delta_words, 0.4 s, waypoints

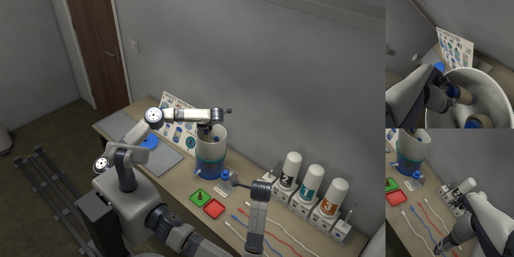R 264 1115 781, 0 100 0, 37 0 93, 96, tips 15 -12 123, 21 106 124, 4 106 125, -13 107 122, -28 104 102. L 67 1215 1319, 0 100 0, 57 0 -82, 13, tips 15 -28 125, 15 -69 125, 6 -44 75, -10 -40 66, -22 -39 59. Base. Camera 1519, -1 67 74, 100 1 0

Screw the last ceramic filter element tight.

R right 0 tipaway 0t500500500 L down 6 away 1 cw 13 close 13t501487496i502517496m500500495r500500496l501500497 B500500500
